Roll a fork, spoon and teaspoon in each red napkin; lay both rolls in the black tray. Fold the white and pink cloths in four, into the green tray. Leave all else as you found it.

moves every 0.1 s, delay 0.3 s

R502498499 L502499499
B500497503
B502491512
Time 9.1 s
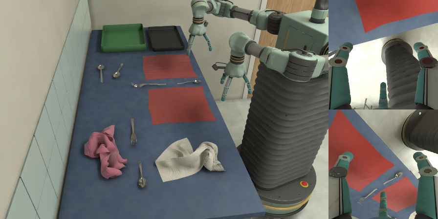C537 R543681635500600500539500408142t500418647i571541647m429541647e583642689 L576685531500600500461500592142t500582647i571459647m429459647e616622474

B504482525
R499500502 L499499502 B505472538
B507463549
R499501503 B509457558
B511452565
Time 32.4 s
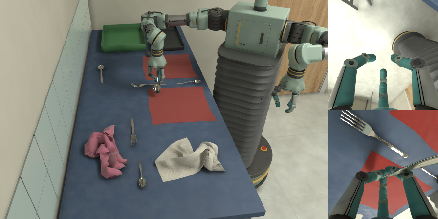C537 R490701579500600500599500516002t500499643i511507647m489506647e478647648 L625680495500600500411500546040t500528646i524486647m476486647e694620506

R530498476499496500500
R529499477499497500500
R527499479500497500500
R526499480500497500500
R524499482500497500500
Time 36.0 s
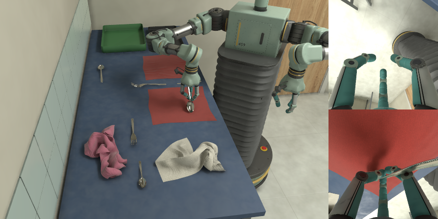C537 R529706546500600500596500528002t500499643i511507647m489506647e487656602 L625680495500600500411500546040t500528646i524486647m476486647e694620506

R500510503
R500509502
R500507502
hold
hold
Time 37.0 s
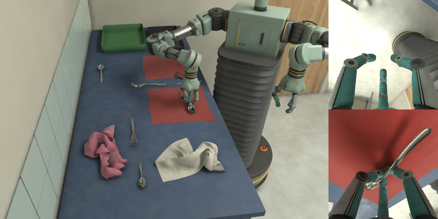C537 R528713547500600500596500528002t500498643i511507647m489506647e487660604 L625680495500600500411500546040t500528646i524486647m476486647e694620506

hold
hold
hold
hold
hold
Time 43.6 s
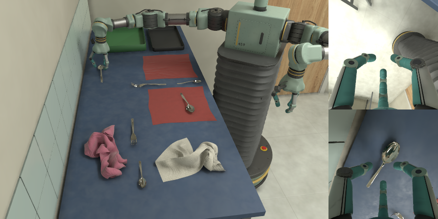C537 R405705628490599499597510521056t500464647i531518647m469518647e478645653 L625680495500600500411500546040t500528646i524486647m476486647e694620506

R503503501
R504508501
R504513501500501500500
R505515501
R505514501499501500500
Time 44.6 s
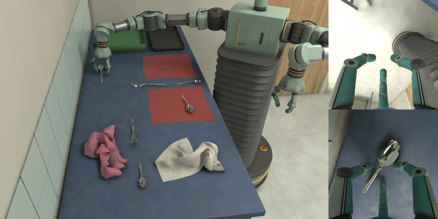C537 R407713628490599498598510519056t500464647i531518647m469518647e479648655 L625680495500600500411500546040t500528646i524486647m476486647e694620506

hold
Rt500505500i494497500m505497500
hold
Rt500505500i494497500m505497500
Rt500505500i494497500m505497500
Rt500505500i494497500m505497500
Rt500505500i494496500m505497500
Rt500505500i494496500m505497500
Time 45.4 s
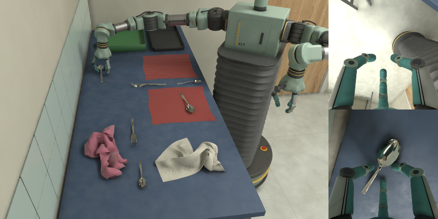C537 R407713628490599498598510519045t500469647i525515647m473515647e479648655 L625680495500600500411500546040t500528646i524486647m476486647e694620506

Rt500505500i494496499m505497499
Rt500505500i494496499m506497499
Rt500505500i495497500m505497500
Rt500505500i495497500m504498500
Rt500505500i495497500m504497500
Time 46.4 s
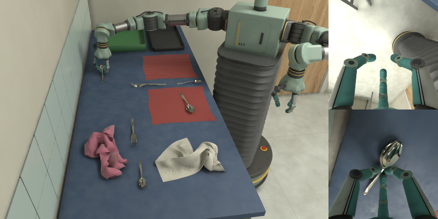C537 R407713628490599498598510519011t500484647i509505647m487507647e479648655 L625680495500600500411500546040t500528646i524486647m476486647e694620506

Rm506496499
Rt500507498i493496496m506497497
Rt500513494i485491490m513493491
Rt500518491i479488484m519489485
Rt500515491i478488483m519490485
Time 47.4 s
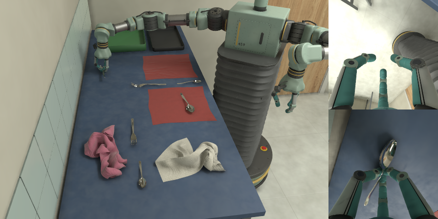C537 R407713628490599498598510519000t500493645i504501646m494502645e479648655 L625680495500600500411500546040t500528646i524486647m476486647e694620506

R500498501
hold
R499499500t500511494i482491487m516492489
Rt500506497i487494492m510495494
R499499500t500505498i489495494m508497495
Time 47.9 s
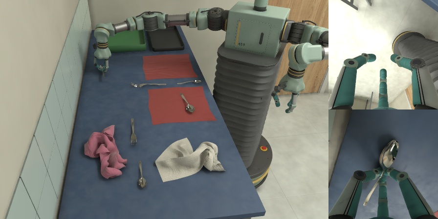C537 R406713628490599498598510519000t500493645i504501647m494502646e479648654 L625680495500600500411500546040t500528646i524486647m476486647e694620506

R500498500
R500498500m509496495
R500498500
R499498500
hold
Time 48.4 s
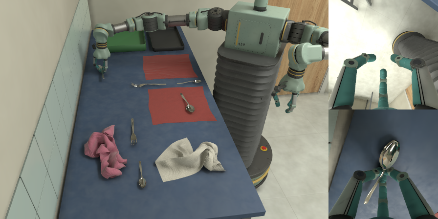C537 R405714628490599498598510519000t500491646i505502647m493503646e478649652 L625680495500600500411500546040t500528646i524486647m476486647e694620506

hold
hold
R502498500
hold
hold
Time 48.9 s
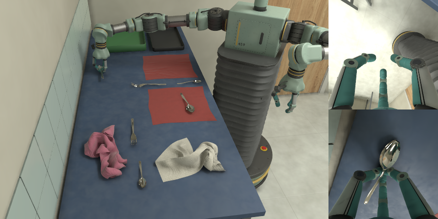C537 R404714628490599498598510519000t500492646i505502647m493503646e478649650 L625680495500600500411500546040t500528646i524486647m476486647e694620506

R502496500
R502494500
R503491501
R503488501
R503486501
R503485501
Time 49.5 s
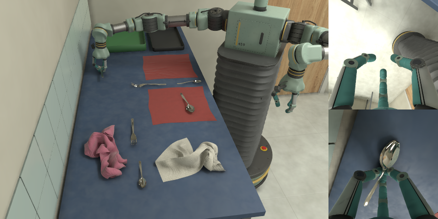C537 R404713628490599498598510519000t500492646i505502647m493503646e478649649 L625680495500600500411500546040t500528646i524486647m476486647e694620506

R503486501
R502487501
R502489501i489494493
R503491500
hold
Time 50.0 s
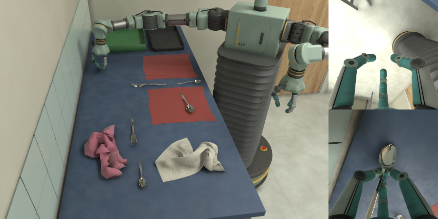C537 R405707628490599498598510519000t500492646i505502647m493503646e478646651 L625680495500600500411500546040t500528646i524486647m476486647e694620506

R502496500
hold
hold
hold
R505497501
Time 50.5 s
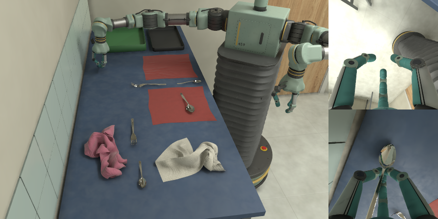C537 R405705628490599498598510519000t500492646i505502647m493503646e478645652 L625680495500600500411500546040t500528646i524486647m476486647e694620506

R508497502500501499500
R510496503
R511496504500501498500
R513496504
R514496503500501498500
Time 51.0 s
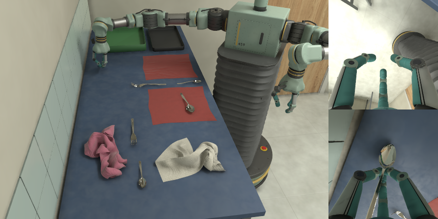C537 R406705628491600498598510519000t500492646i505502647m493503646e478645653 L625680495500600500411500546040t500528646i524486647m476486647e694620506

R517496504500501498500
R519496504500501498500
R523496506500501498500
R525496506500501498500
R528497507
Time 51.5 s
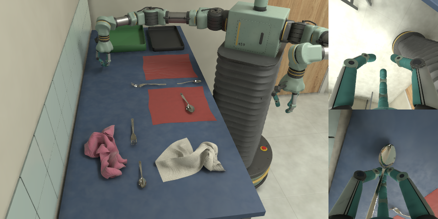C537 R412704630493600499598507517000t500492646i505502647m493503646e479644660 L625680495500600500411500546040t500528646i524486647m476486647e694620506

R531498507500501499500
R535498508500501499500
R537498509500501499500
R539498509500501499500
R541499510500501499500i488494492m511495494
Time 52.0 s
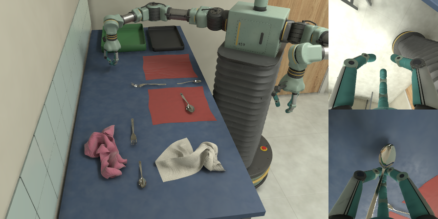C537 R424703633495600499599505516000t500492646i505502647m493503646e483642673 L625680495500600500411500546040t500528646i524486647m476486647e694620506

R542499510500502498500i489494493m509496495
R543498510i488494492m510495494e516495527
R543498510i489494493m509496495e516495524
R543498510500501499500e517495524
R543499510
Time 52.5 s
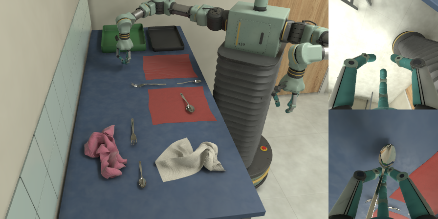C537 R444704637497600500599503513000t500492646i505502647m493503646e492636690 L625680495500600500411500546040t500528646i524486647m476486647e694620506

R542499510500502499500
R540499509
R538499509500501499500
R536498508500501498500
R534498508
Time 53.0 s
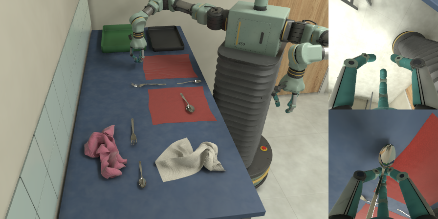C537 R463704641498600500599502511000t500492646i505502647m493503646e500633701 L625680495500600500411500546040t500528646i524486647m476486647e694619506

R531498507500501499500
R528499507
R524499506500501499500
R521498505e509502509
R518498504
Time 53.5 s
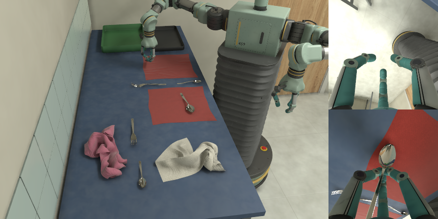C537 R477704644499600500599501510000t500492646i505502647m493503646e506631707 L625680495500600500411500546040t500528646i524486647m476486647e694619506

R516499504
R514499503
R512498503500501500500
R511498503
R509499502
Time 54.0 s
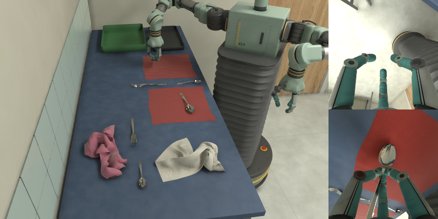C537 R485704646500600500600500509000t500492646i505502647m493503646e511631711 L625680495500600500411500546040t500528646i524486647m476486647e694620506

R506499502
hold
hold
hold
hold
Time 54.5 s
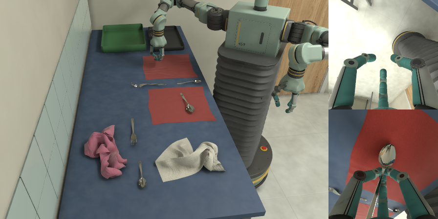C537 R489704647500600500600500508000t500492646i505502647m493503646e513631712 L625680495500600500411500546040t500528646i524486647m476486647e694620506

hold
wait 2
R500499500
R500499499 B500500499
R501499498 B500500498
R501498496500499500500 B499499497
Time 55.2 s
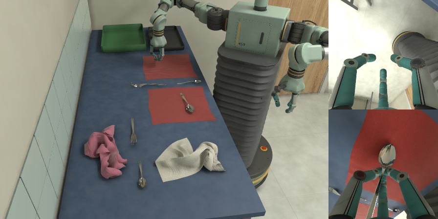C537 R489704647500600500600500508000t500492646i505502647m493503646e513631712 L625680495500600500411500546040t500528646i524486647m476486647e694620506

R501498495 B499499496
R501499494 B499499495
R501499493500499500500 B499499494
R501499490500498500500 B498498493
R500498489500498500500 B498498492
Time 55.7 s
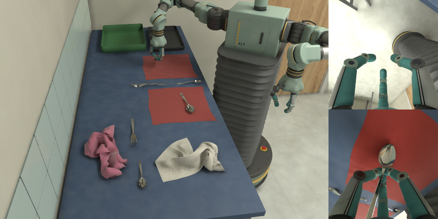C537 R489704647500600500600500508000t500492646i505502647m493503646e512631713 L623680495500600500412500547040t500528646i524486647m476486647e693620506

R500498488500498500500 B498498491
R500498487500498500500 B498498490
R500499485500497500500 B497498489
R500499484499497500500 B497498488
R500499483499497500500 B497497488
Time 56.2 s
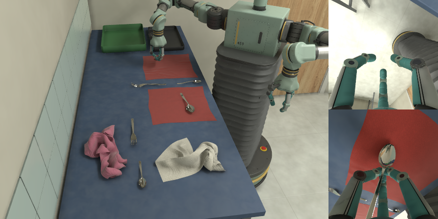C537 R489704648500600500600500508000t500492646i505502647m493503646e510632713 L619680497500600500413500550040t500528646i524486647m476486647e689620505

R500498481500497501500 B497497487
R500498480500497501500 B497497486
R500498479500496500500 B496497484
R500499478500496500500 B496497484
R500499476500496500500 B496497483
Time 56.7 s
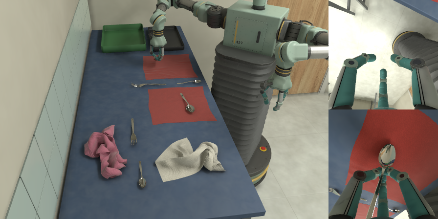C537 R489704648500600500600500508000t500492646i505502647m493503646e507633715 L613680499500600500416500554040t500528646i524486647m476486647e683620504

R500499475500496500500 B496496483
R500498474500496500500 B496496482
R500498474499496500500 B496496481
R500498473500496500500 B496496480
R500499472500495500500 B495496480
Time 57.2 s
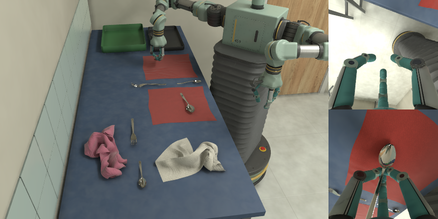C537 R489704648500600500600500508000t500492646i505502647m493503646e503636716 L604680502500600500419500559040t500528646i524486647m476486647e675620503

R500499470500495500500 B495496479
R500499470499495500500 B495496479
R500498469500495501500 B495495478
R500498468500495501500 B495495478
R500498467500494500500 B495495477
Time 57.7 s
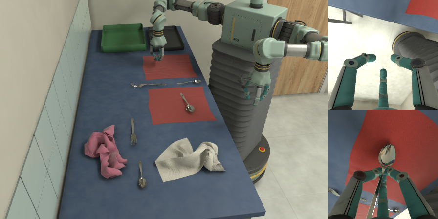C537 R489704648501600500600499508000t500492646i505502647m493503646e500640718 L594680507500600500424500565040t500528646i524486647m476486647e665620502

R499499467499494500500e480506467 B494495477
R500499466500494500500e480504467 B494495476
R500498466500495500500 B494496476
R500498466500495500500 B494495476
R500499465500494500500 B494495475
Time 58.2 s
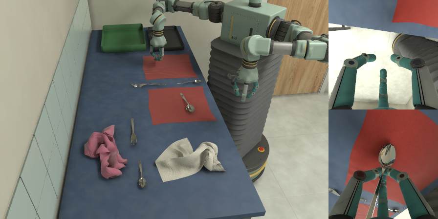C537 R489704648500600500600500508000t500492646i505502647m493503646e497644718 L583680514500600500430500571040t500528646i524486647m476486647e654620503

R500499465499494501500 B495495475
R499499464499494501500 B495495475
R500498464500494500500 B494495475
R500498464500494500500 B494495475
R500498464500494500500 B494495475
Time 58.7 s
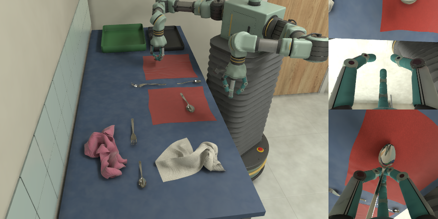C537 R489704648500600500600500508000t500492646i505502647m493503646e497646718 L572680522500600500437500578040t500528646i524486647m476486647e642619504

R500498464500494501500 B494495475
R499499464500494500500 B494495474
R500498464499494500500 B494494474
R500499464499494500500 B494494475
R500499465500494501500 B494495476
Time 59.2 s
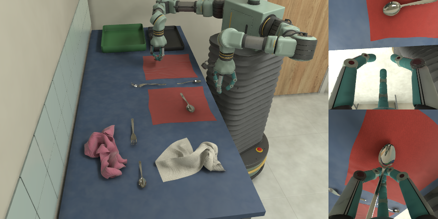C537 R489704648500600500600500508000t500492646i505502647m493503646e497647718 L562680531500600500444500583040t500528646i524486647m476486647e630619507

R500499465500494501500 B494495475
R500498465500494500500 B494495475
R499498465499495500500 B494495476
R499498466500495500500 B495495476
R500498466500494501500 B495495476
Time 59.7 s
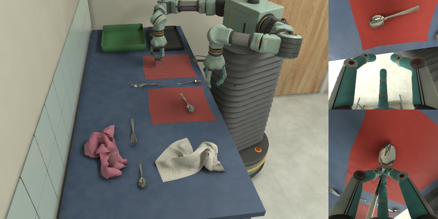C537 R489704648500600500600500508000t500492646i505502647m493503646e500648718 L553680541500600500453500588040t500528646i524486647m476486647e618619511

R499499467500494500500 B495496477
R500499468499494500500 B494496477
R500498468499495500500 B494495477
R500498469500495501500 B495495478
R500498470500495501500 B495496479
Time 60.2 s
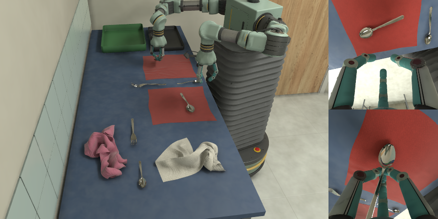C537 R489704648500600500600500509000t500492646i505502647m493503646e503647717 L544680552500600500461500592040t500528646i524486647m476486647e606619516

R499499471500495500500 B495496479
R500499471500495500500 B495496480
R500499472500496500500 B496496481
R500499473500496500500 B496496481
R500498475499496500500 B496496481
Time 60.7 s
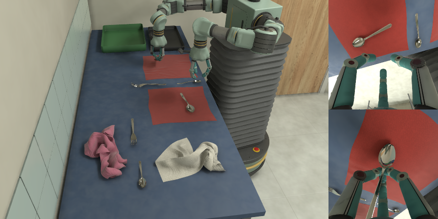C537 R489704648500600500600500508000t500492646i505502647m493503646e508647716 L538680562500600500468500595040t500528646i524486647m476486647e597619521

R500498476499496500500 B496496482
R500498477499496501500 B496496483
R500498477500496501500 B496497484
R500499479500496501500 B496497485
R500498480500497500500 B497497486
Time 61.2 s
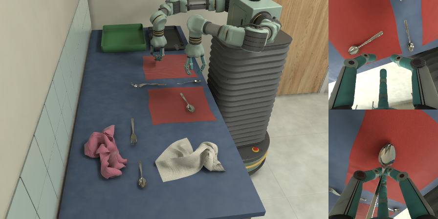C537 R489704648500600500600500508000t500492646i505502647m493503646e512646715 L533680571500600500475500597040t500528646i524486647m476486647e589619526

R500499482500497500500 B497497487
R500499483500497500500 B497498487
R500499484500497500500 B497498488
R500498485500497500500 B498498489
R501498486 B498498490
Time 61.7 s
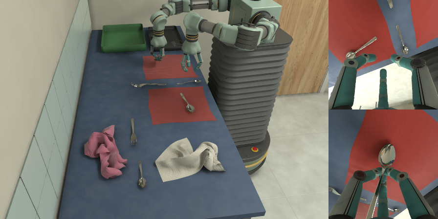C537 R489704647500600500600500508000t500492646i505502647m493503646e516645713 L530680578500600500480500598040t500528646i524486647m476486647e583619530

R501499488500498500500 B498498491
R501499490499498500500 B498498492
R500498491499498501500 B498498493
R500498492 B498499494
R501498494500499500500 B499499495
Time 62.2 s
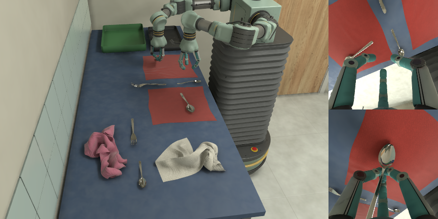C537 R489704647500600500600500508000t500492646i505502647m493503646e520645711 L528680583500600500485500599040t500528646i524486647m476486647e578619534

R501499495500499500500 B499499496
R501499496500499500500 B499499497
R501499498
hold
hold
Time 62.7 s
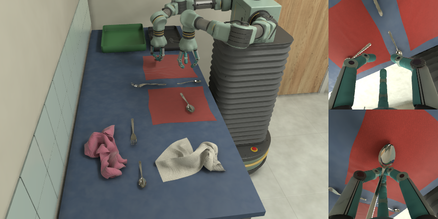C537 R489704647500600500600500508000t500492646i505502647m493503646e522645710 L527680586500600500486500599040t500528646i524486647m476486647e576619536

R504499502 L496500502
R507499503 L491502502
R509499504 L488504503
R509499505 L487504503
R510499504 L485504503
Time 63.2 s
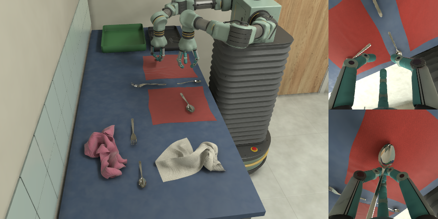C537 R490704647500600500600500509000t500492646i505502647m493503646e522645710 L526681586500600500486500599040t500528646i524486647m476486647e576619536

R511499505 L484504503
R512498505 L482505503
R513498505 L481506504
R515499505 L479506504
R516499506 L477507504
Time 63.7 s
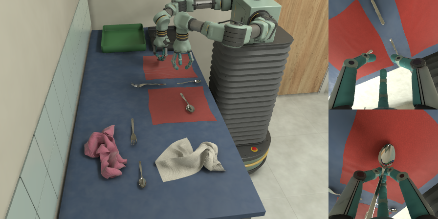C537 R494704648500600500600500509000t500492646i505502647m493503646e522645713 L519683587501600500486500599040t500528646i524486647m476486647e571620539

R516499507 L475508504
R516499506 L474508505
R517499507 L473508505
R518499507 L472509504
R519499507 L471509504
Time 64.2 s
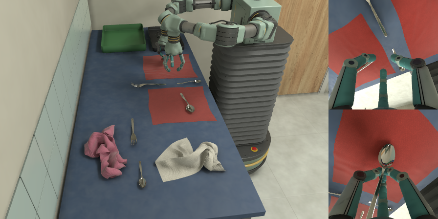C537 R500704650500600500600500509000t500492646i505502647m493503646e522646718 L508687588501600500486500599040t500528646i524486647m476486647e565622545

R519499506 L472509505
R518500506 L472509505
R517500506 L473508504
R514503505 L474508504
R512505503500501500500 L476507504
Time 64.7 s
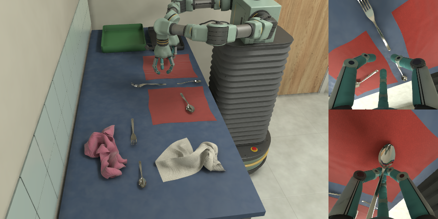C537 R508704653500600500600500509000t500492646i505502647m493503646e522647722 L494692590501600500486500599040t500528646i524486647m476486647e556625554

R509508502 L478507504
R507509501 L480507503
R504509500 L483507503
R503509499 L486508502
R502509499 L490510502
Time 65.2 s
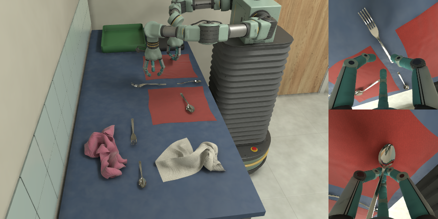C537 R514707654500600500600500508000t500492646i505502647m493503646e522649724 L482696591501600500486500599040t500528646i524486647m476486647e548629564

R501508500 L492511501
R501507500 L494511501500501501500
R501506500 L495511500
R501504500 L498507501
L500502501
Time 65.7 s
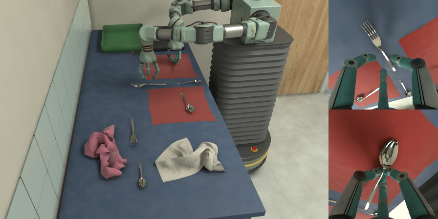C537 R514712654500600500600500508000t500492646i505502647m493503646e523652724 L476701592500600500486500599040t500528646i524486647m476486647e544633572

Rm510496495
Ri488494493
Rt500507496i488494492m511495494
hold
Ri487493491m511495493
